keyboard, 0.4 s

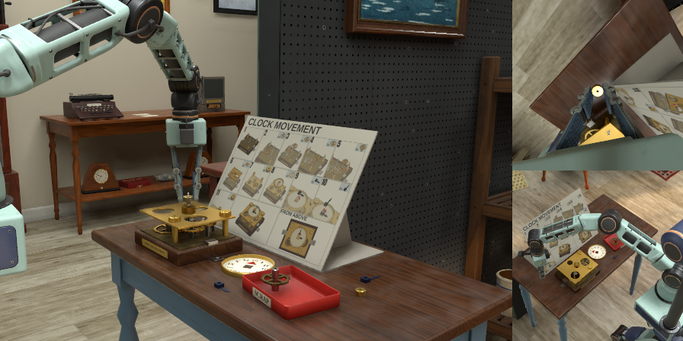R -170 315 1330, 1 100 0, 98 -1 18, 24. Base. Camera 395, 0 19 98, 100 -1 0

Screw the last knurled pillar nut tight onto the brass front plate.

> d7 r28 s40 q46 l1 x5
